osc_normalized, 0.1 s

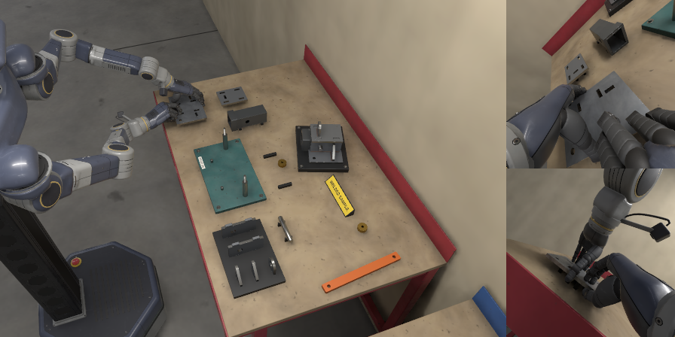R 496 325 28, 70 25 -66, 62 23 75, 13, tips 15 33 124, 24 60 125, 6 62 125, -10 40 60, -21 40 54. L 549 367 18, 0 0 -100, -100 0 0, 96, tips 15 19 119, 21 -114 120, 4 -110 123, -13 -112 119, -28 -103 103. Base. Camera 367 -983 1197, 21 61 -76, 94 -33 0

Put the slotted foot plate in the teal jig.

[0.002, 0.000, 0.017, 0.000, 0.000, 0.000, 0.99, 0.000, 0.000, 0.000, 0.000, 0.000, 0.000, 0.000, 0.000, 0.000, 0.001, 0.006, -0.010, -0.002, -0.001, -0.006, 0.000, -0.003, 0.015, 0.000, 0.000, 0.000, -1.00, 0.000, 0.000, 0.000, 0.000, 0.000, 0.000, 0.000, 0.006, 0.000, -0.002, 0.008, 0.006, 0.000, 0.000, 0.000, 0.000, 0.000, 0.000]
